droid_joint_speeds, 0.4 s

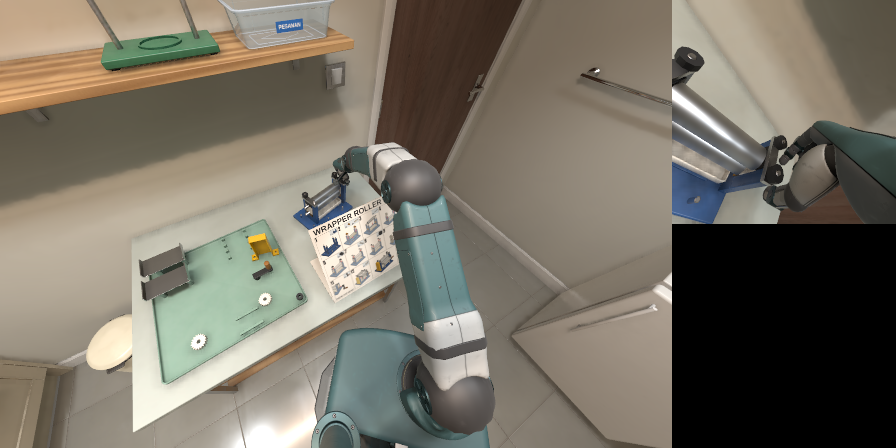R joints -25 51 73 14 -22, 723 310 161, 20 -15 -97, 74 67 5, 21, tips 15 22 125, 15 72 126, 6 44 74. Torso joints 660. Base. Camera 12 189 803, 59 13 -80, 21 -98 0

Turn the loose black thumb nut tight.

[-0.03, -0.05, 0.18, -0.27, -0.64, 0.78, 0.000, 0.000, 0.000, 0.000, 0.000, 0.000, 0.000, 0.000, 0.000, 0.000, 0.000, 0.000, 0.000]
